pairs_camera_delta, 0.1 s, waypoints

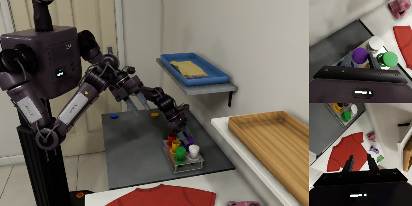R -47 26 971, 56 82 15, 75 -42 -51, 40. L 166 177 1266, 55 83 6, -48 37 -80, 48. Base. Camera 797, -1 -91 -42

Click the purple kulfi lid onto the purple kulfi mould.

R: position x=+1 y=+1 z=+0 rotation rx=+0.3 ry=-0.2 rz=+0.3 | L: position x=+0 y=+0 z=+0 rotation rx=+0.1 ry=+0.0 rz=-0.1 grip=+9 | base forward=+0 left=+0 turn_left=+0.0
